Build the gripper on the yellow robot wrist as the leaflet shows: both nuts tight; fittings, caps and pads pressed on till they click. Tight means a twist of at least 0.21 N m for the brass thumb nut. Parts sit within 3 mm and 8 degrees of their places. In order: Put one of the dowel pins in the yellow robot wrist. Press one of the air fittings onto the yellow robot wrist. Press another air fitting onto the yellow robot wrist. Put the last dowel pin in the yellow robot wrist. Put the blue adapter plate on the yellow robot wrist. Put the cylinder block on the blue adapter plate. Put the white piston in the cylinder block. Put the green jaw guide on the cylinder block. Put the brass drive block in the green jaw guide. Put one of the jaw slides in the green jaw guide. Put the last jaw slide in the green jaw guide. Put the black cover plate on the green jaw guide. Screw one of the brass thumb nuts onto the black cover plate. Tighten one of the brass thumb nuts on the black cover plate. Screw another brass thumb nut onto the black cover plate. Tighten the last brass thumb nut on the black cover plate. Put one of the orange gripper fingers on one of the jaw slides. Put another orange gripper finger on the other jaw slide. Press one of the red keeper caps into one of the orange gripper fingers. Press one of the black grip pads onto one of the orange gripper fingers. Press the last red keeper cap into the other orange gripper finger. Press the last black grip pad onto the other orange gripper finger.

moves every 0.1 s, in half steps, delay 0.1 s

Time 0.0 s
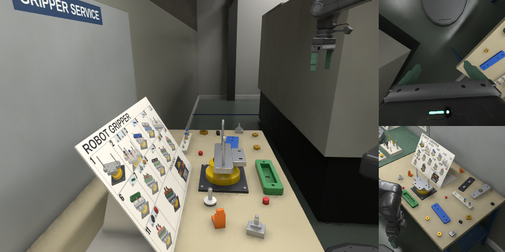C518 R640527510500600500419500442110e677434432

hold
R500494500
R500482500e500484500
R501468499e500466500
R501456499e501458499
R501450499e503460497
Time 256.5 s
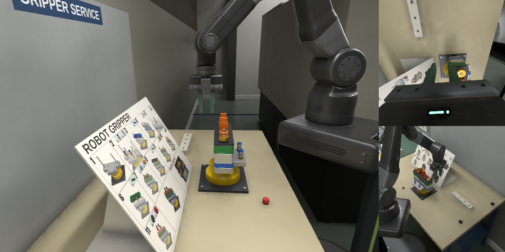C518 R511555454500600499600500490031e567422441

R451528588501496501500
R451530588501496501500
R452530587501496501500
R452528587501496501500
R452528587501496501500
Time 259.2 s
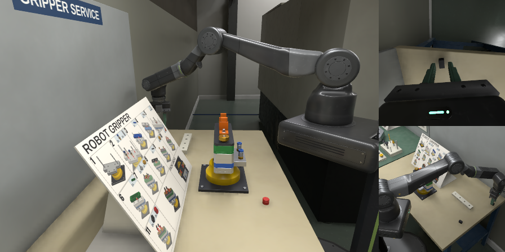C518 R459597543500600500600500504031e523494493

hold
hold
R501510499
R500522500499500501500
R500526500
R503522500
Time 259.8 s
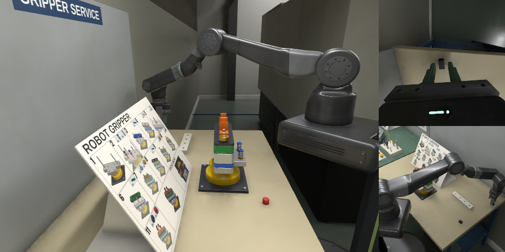C518 R459599543500600500600500504031e523495493

R503514497
hold
hold
R501496501500500500469
hold
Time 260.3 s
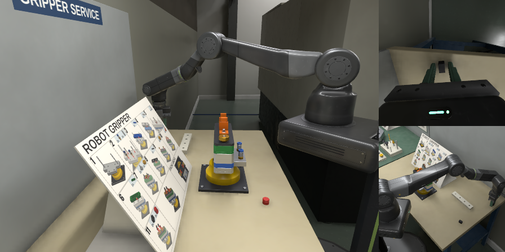C518 R459603543500600500600500504031e523498493

R503498500
hold
hold
hold
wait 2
R504484496500502500500
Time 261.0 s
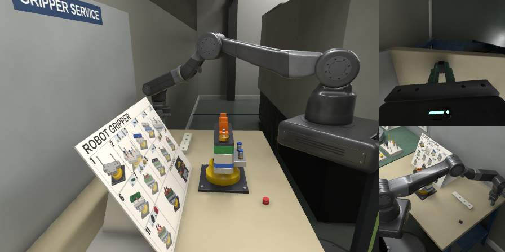C518 R459603543500600500600500504013e523498493

R509468487500504500500
R521458465500512500500
R533454444500522500500
R543452428500526500500
R547454421500530500500
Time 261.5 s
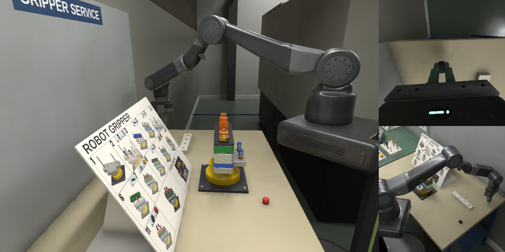C518 R464594534499600500600501491013e525484489

R548458419499534499500
R548458416499534499500
R548458419499534499500
R547458421500536500500
R545460422500536500500
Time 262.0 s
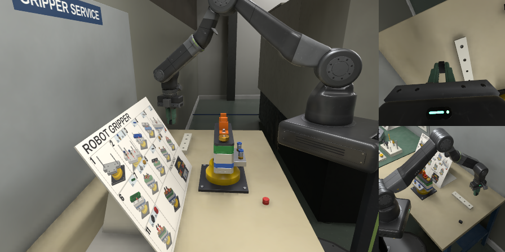C518 R477582511499600500592501460013e532460476

R544460423499534499500
R543462425499534499500
R543462425499536499500
R544462426500536500500
R544462426500534500500
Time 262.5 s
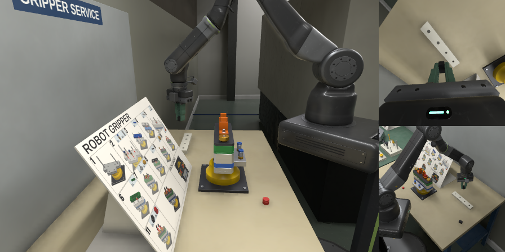C518 R489572490500600500573500431013e541444463

R544462426499534499500
R543462428499536499500
R544462426500536500500
R544460423500536500500
R545460422499534499500
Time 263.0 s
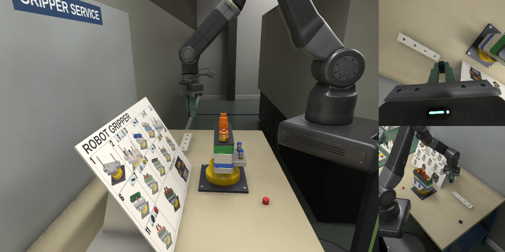C518 R500562469500600501545501411013e553431450

R545460422499534499500
R547460421499536499500
R548458419499536501500
R548458419499534501500
R548460419499532499500
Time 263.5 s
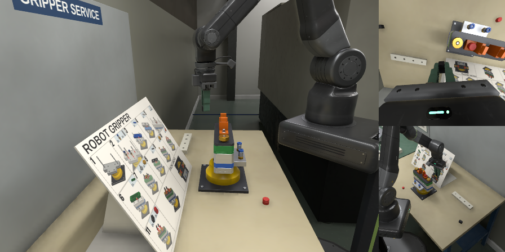C518 R513550447499600501513501401013e570421439

R545466419499530499500
R543474425499526499500
R532494445499518499500
R520512467499510499500
R508512486
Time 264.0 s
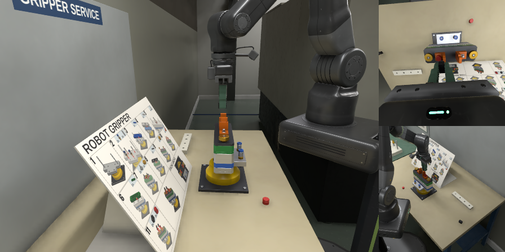C518 R524545428500600501489501401013e584416433

hold
R501498501499500501500
hold
hold
R501500501
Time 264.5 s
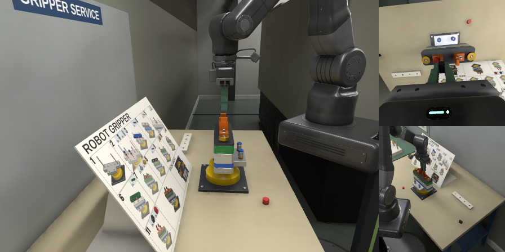C518 R524546427500600500488500401014e583416432

hold
hold
R500500503
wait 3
R503500503
R501504501
R501508501
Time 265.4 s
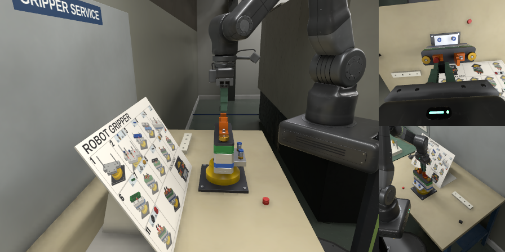C518 R524546427500600500489500401014e583416432

R501510501
R501510501
R501510501
R501512501
R501512501
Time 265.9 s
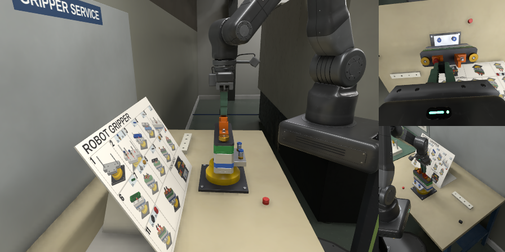C518 R524549427500600500489500401014e580417431

R501508501
hold
hold
R501508501
R501516501
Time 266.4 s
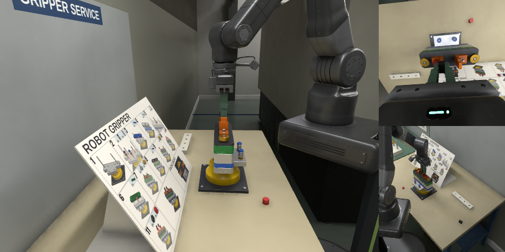C518 R524551427500600500489500401014e579418431

R503520503
R503524503
hold
hold
R503514503
R503504503500500500511
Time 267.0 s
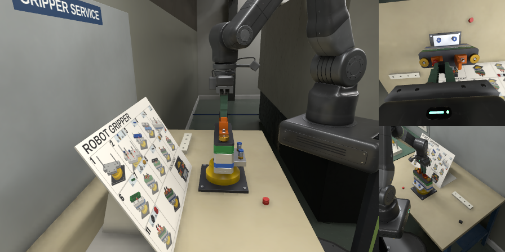C518 R524552427499600500489500401014e578418430

R503502503
hold
hold
R503496503
R503482503
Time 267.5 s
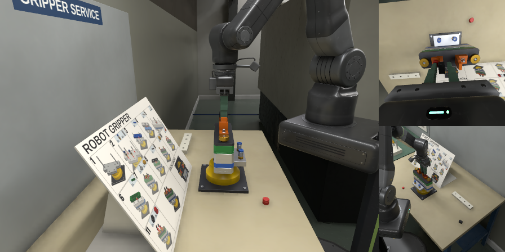C518 R524552427499600500489500401025e578418430

R504468498500502500500
R514456483500506500500
R526456461500512500500
R538488439500520500500
R547528426499528499509
